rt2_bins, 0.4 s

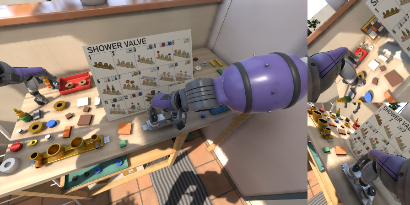R 432 -21 67, 0 1 -100, 67 74 0, 40, tips 16 24 124, 28 82 126, 6 75 126, -10 40 66. L 490 381 142, 0 0 -100, -100 -1 0, 52, tips 15 -13 124, 23 -80 125, 6 -80 126, -10 -40 66. Base. Head 0 52. Camera 172 3 488, 62 0 -78, 0 -100 0

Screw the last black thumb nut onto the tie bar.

0 130 151 127 128 128 128 175 128 128 128 127 127 128 128 128 128 128 128 128 128 128 128 128 128 128 116 128 128 128 128 128 128 128 128 128 128 128 128 128 128 128 128 128
